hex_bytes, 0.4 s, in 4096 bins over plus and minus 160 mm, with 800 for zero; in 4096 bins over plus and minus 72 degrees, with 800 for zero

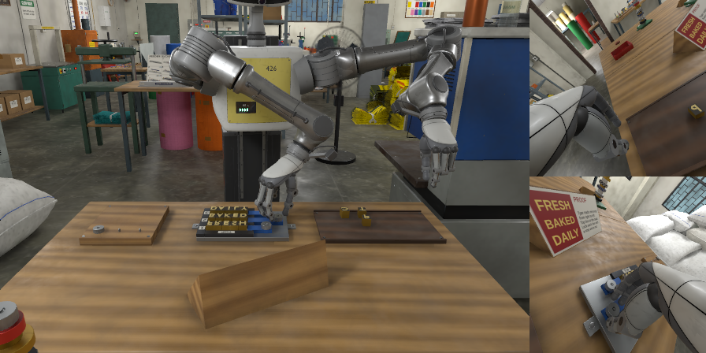R 36 436 933, -2 100 -1, -87 -2 -49, 29, tips 15 28 135, 26 73 136, 7 73 135, -11 43 71. L 419 346 948, -1 100 0, -6 0 100, 14, tips 15 -29 134, 16 -73 136, 7 -47 80, -11 -43 71. Base. Camera 478, 0 34 94, 100 0 0

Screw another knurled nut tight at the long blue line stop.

7FA7FE7FF80281F2C8B89800800800800800800800800800800800800800800800800800800DD5800800800800800800800800800800800800800800800
